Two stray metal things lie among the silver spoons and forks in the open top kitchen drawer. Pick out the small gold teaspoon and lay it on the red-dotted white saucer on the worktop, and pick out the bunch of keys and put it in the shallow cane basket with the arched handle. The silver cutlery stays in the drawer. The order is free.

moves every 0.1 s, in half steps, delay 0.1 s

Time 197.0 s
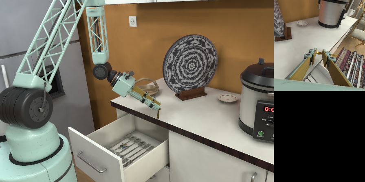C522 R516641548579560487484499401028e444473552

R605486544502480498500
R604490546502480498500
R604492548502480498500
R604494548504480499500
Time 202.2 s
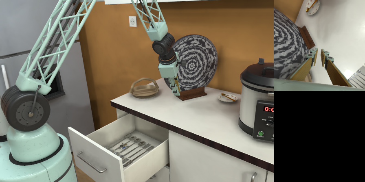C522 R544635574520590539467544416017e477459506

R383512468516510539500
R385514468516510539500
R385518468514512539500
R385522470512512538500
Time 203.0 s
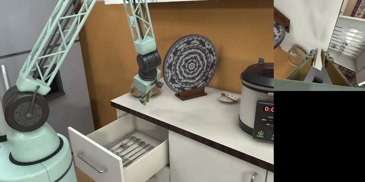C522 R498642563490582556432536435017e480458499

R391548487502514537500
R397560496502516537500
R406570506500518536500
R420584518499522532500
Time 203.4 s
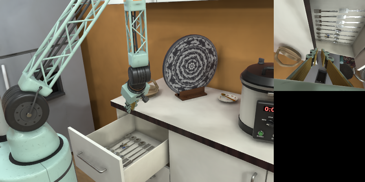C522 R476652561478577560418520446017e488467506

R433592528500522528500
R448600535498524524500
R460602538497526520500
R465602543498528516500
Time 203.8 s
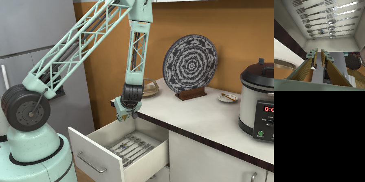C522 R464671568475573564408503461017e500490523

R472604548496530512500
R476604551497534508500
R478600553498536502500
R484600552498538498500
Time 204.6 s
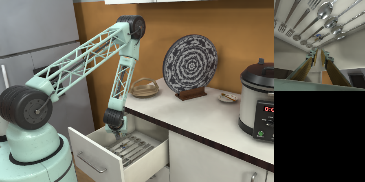C522 R457711588502573568400496507017e489541570

R498550514499524492500
R499526506499514494500
R500512502
hold
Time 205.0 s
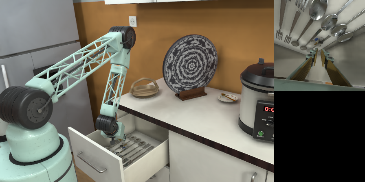C522 R457720591514573567402499521017e475555583

hold
R500516500500502500500
R500530500500504500500
R500534502
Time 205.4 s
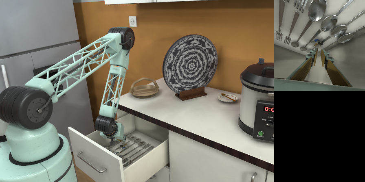C522 R457722590515573567402500522017e474556585

R498524500
hold
R500504500
hold
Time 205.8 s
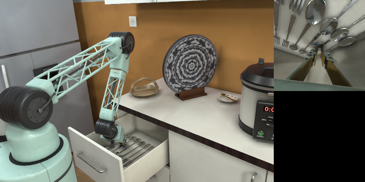C522 R457726591515573567403500523017e473562586

R500504500500500500483
hold
hold
hold
hold
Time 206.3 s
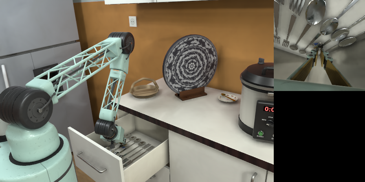C522 R457726590516573567403500523008e473563586

hold
hold
hold
R496486499497498504500
R494464499497496508500
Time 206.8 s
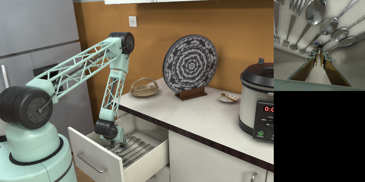C522 R457726591516573567403500523007e473563586

R492436497498494512500
R491416495498490516500
R486402496497486518500
R481394495495484519500
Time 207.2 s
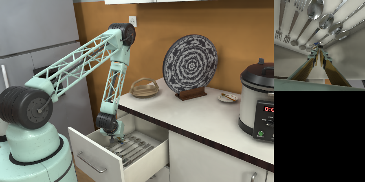C522 R455714590509574566402494520007e476547581

R478394499495484517500
R474394500495484517500
R473394502496486516500
R474396500496486516500
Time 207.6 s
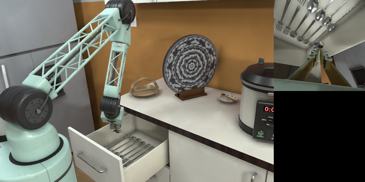C522 R451693590495576564402484511007e477517568

R473396502496486512500
R478394501495486509500
R484394500495488505500
R494392499498492502500
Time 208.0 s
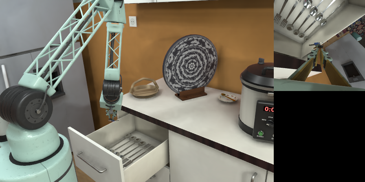C522 R445672590484578561403477504007e469489553

R509394505500496498500
R526396512505498495500
R549410522509500491500
R571434537514504488500
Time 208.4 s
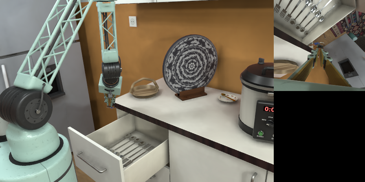C522 R447650591483579559402478500007e458466535

R588458548516506486500
R595476553518506487500
R599488554516508486500
R599496556514508486500
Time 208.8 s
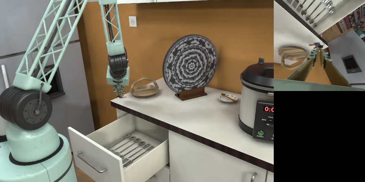C522 R463640599490574567401486501007e459461527

R598502558512508486500
R596504561512508486500
R590506562510508487500
R582506561508506489500
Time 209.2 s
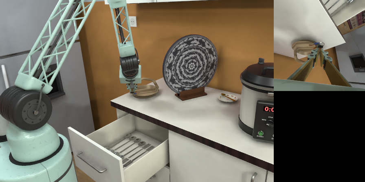C522 R484639611498569573400494503007e467467529

R567506555507504491500
R546508541507504495500
R524508526507504497500
R510504512505502497500
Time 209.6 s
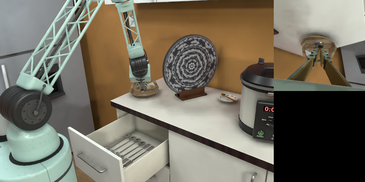C522 R498641621503566575400499505007e473472532

hold
hold
hold
hold
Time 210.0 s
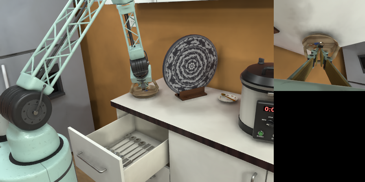C522 R499641623505564577400500506007e473474533

R504518511496500501500
R507536521492500501500
R509544524490500500500
R505536517492500499500
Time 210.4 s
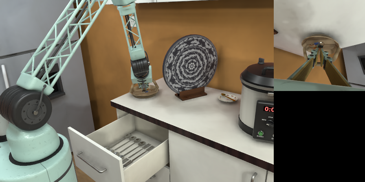C522 R500645625504566575400499505007e474476536

R503526507494502499500
R502522502496502499510
hold
hold
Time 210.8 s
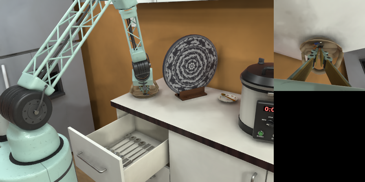C522 R501651627504569572400499506007e475480540

hold
R500500500
hold
hold
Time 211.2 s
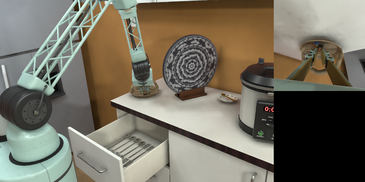C522 R501651627504569572400500506017e475480540

hold
R495482479504500499500
R491462456508500499500
R481442436510500500500
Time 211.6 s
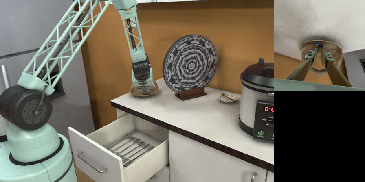C522 R501651626504569572400500506017e475479539

R475434436508498501523
R471422453
R475412466
R478424456496498501500
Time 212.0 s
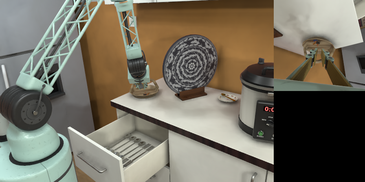C522 R496637614505565576400500506018e471468528

R482442434492500501500
R484456433492500501500
R486470449491498503500
R492484472
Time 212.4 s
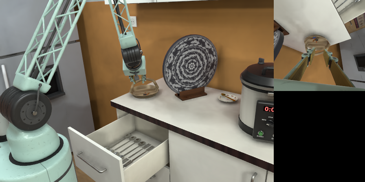C522 R492624602505567574400501507040e462455514

hold
hold
hold
hold
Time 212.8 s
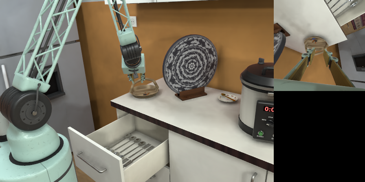C522 R491622599504569572400500506040e460452511

hold
hold
hold
hold
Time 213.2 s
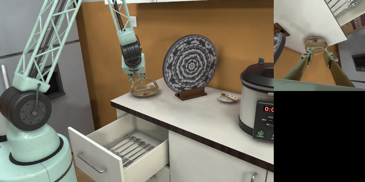C522 R491622599504569572400500506040e460452511

hold
hold
hold
hold
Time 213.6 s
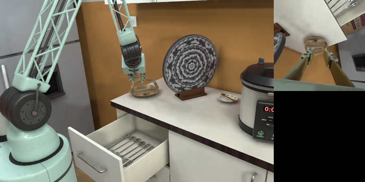C522 R491622599504569572400500506040e460452511

done
